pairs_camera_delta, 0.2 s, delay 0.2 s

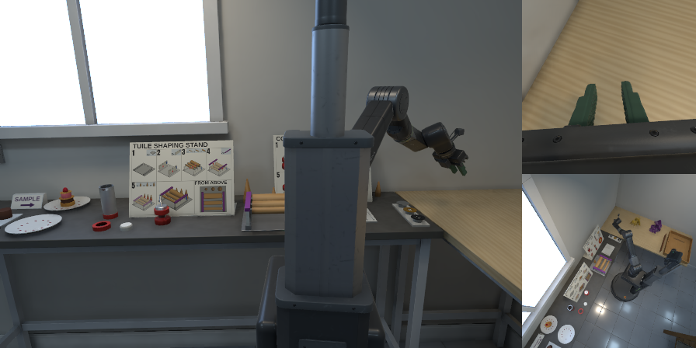R 795 -11 1329, 65 60 46, 41 22 -88, 30. Base. Camera 496, -2 -97 -26

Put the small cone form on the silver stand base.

position x=-7 y=+2 z=+5 rotation rx=-1.2 ry=-0.3 rz=-0.9 grip=+6 | base forward=+0 left=+0 turn_left=+0.0
